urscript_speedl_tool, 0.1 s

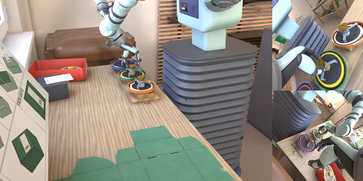R -149 337 1498, 0 100 0, 41 0 -91, 42, tips 13 12 104, 20 67 105, 5 66 105. L -27 440 1230, 0 100 0, -100 0 2, 23, tips 13 -21 104, 21 -57 105, 5 -57 106. Base. Camera 529, -1 42 91, 100 2 0

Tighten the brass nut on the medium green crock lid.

speedl(in_tool([0.000, 0.000, 0.000, 0.00, 0.00, 0.00]), a=5) # right
rq_move(121) # right
set_thumb([0.000, 0.000, 0.000]) # right
set_index([0.000, 0.000, 0.000]) # right
set_middle([0.000, 0.000, 0.000]) # right
speedl(in_tool([0.002, 0.001, 0.004, 0.01, 0.00, -0.26]), a=5) # left
rq_move(176) # left
set_thumb([0.001, 0.010, 0.001]) # left
set_index([0.000, 0.000, 0.000]) # left
set_middle([0.000, -0.010, 0.001]) # left
set_base([0.000, 0.000, 0.00])
